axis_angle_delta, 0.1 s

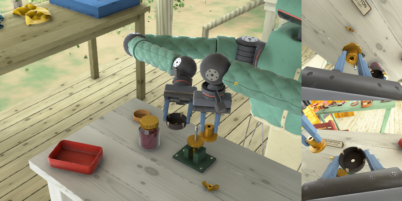R 778 -62 181, 72 50 -48, 57 -82 -1, 68. L 775 74 212, 0 -1 -100, 63 -78 0, 30. Camera 1557 630 902, -58 -61 -53, -72 69 0

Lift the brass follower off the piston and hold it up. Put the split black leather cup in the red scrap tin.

right position: 4.1 -3.7 -0.9; rotation: -0.21 0.24 -0.95 3.2; gripper: 6.2
left position: 0.0 -0.1 0.1; rotation: 0.90 0.33 -0.29 0.1; gripper: 0.0
